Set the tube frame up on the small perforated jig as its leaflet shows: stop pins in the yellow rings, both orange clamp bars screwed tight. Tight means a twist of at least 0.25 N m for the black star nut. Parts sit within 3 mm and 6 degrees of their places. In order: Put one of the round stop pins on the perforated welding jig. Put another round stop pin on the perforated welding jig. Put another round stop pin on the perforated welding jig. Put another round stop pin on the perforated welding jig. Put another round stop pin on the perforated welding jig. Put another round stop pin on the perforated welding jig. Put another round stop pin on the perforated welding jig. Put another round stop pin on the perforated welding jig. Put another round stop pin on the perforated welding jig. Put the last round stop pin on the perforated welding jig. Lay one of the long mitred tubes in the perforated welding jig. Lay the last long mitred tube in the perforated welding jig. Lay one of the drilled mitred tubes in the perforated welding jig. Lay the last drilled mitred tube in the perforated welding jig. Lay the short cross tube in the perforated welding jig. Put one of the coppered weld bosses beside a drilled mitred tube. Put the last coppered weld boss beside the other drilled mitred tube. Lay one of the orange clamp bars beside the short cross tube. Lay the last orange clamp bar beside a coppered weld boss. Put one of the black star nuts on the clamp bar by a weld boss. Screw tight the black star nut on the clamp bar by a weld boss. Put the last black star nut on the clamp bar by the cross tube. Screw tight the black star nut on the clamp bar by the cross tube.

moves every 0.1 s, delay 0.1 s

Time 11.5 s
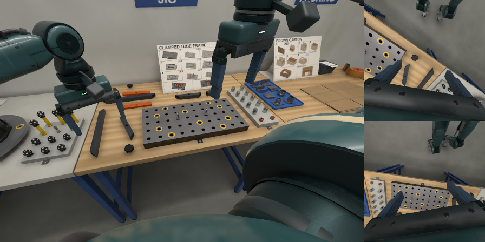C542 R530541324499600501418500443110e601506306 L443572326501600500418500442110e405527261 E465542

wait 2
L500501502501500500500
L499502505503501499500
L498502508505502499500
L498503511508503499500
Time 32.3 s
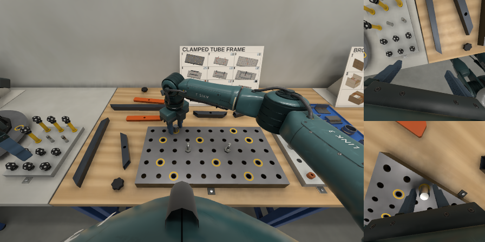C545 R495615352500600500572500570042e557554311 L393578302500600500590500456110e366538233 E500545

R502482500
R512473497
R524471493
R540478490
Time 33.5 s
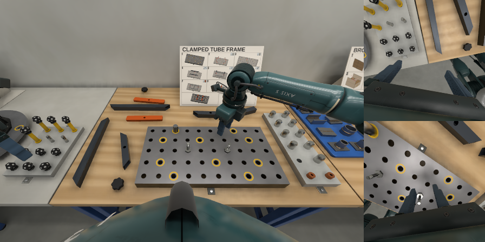C545 R545602339499600500572500570042e603548297 L393578302501600500590499456110e366538233 E500545

R558501485
R557501485
R557500485500501500500
R557500485
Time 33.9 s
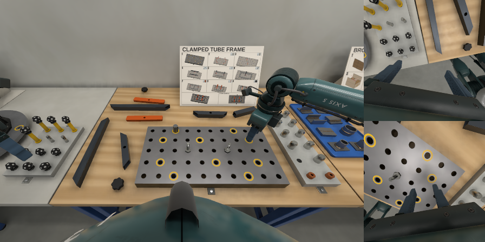C545 R569602333499600500572500570042e620547281 L393578302501600500590499456110e366538233 E500545

R558500485
R557500485
R557500486
R557500486
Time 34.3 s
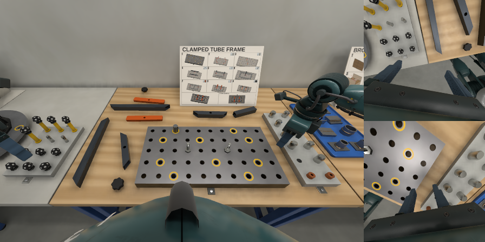C545 R594602326499600500572500569042e630545263 L393578302501600500590500456110e366538233 E500545

R557500486
R552501486
R547503488
R537508491
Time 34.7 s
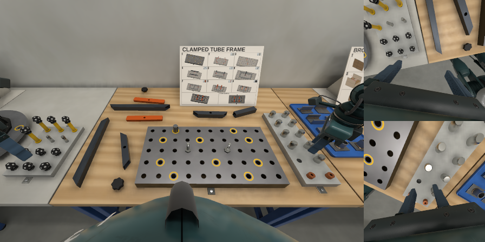C545 R617603320499600500572501569042e634542248 L393578302501600500590500456110e366538233 E500545

R527512493
R514513496
R505512499
R500508500
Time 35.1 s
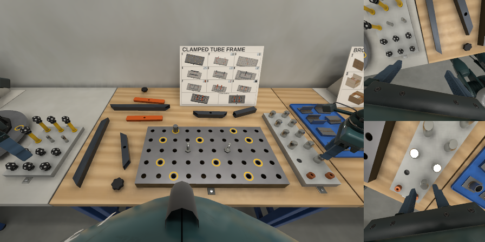C545 R627607317499600500572500569042e635541243 L393578302500600500590500456110e366538233 E500545

hold
hold
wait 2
R500506500
R500513500
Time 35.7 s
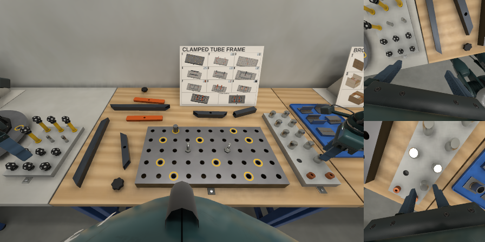C545 R627609317499600500572500569042e635541244 L393578302500600500590500456110e366538233 E500545

R500517500
R500516500
R500514500
R500510499
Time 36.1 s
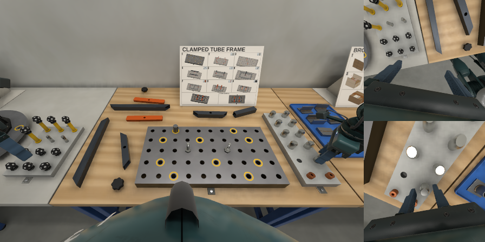C545 R627615317499600500572500569042e635542245 L393578302500600500590500456110e366538233 E500545

R500505499
hold
hold
R500500500500499500460
R500500500500499500460
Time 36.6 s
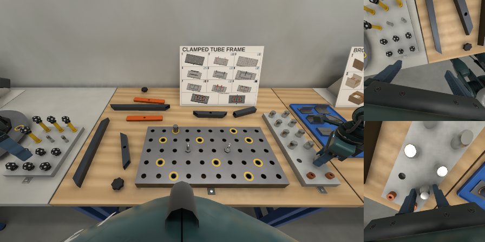C545 R627618317500600500572500569042e635543245 L393578302500600500590500456110e366538233 E500545

R500500500500500500460
R500500500500500500467
hold
hold
